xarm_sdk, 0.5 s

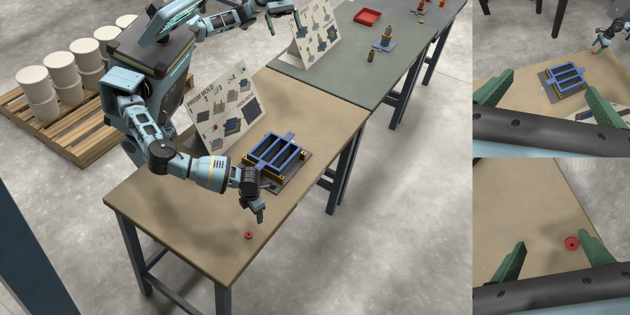R 601 -387 941, 7 10 -99, 79 -61 -1, 80. L 498 276 1331, 53 -63 -57, -77 -64 0, 110. Base. Camera 879 -1332 2278, -24 65 -73, 93 36 1
right.set_servo_cartesian([600.6, -387.0, 941.3, -179.7, -7.3, 52.1])
right.set_gripper_position(618)
left.set_servo_cartesian([498.0, 275.8, 1331.2, -179.7, -55.1, -50.2])
left.set_gripper_position(850)
base.move(0.0, 0.0, 0.0)

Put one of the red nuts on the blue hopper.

right.set_servo_cartesian([602.8, -438.8, 910.9, -180.2, 0.0, 49.0])
left.set_servo_cartesian([498.1, 275.8, 1331.4, -179.7, -55.1, -50.2])
